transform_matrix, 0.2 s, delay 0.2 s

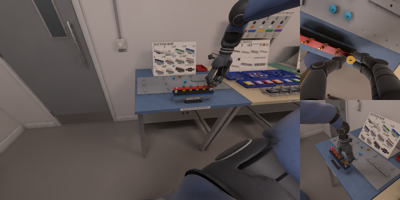R 446 -663 107, 0 0 -100, -6 -100 0, 17, tips 0 -21 177, 15 17 178, -15 19 177. Base. Camera 128 -47 428, 69 -36 -63, -47 -88 0
matrix: 0.998 -0.056 0.003 0.446 -0.056 -0.998 0.000 -0.663 0.003 0.000 -1.000 0.107; gripper: 0.017; thumb: 0.000 -0.021 0.177; index: 0.015 0.017 0.178; middle: -0.015 0.019 0.177
base: 0.000 0.000 0.000

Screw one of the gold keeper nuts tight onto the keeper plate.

matrix: 0.742 -0.670 -0.002 0.448 -0.670 -0.742 -0.004 -0.664 0.001 0.004 -1.000 0.107; gripper: 0.003; thumb: 0.000 -0.011 0.173; index: 0.015 0.012 0.176; middle: -0.015 0.016 0.176
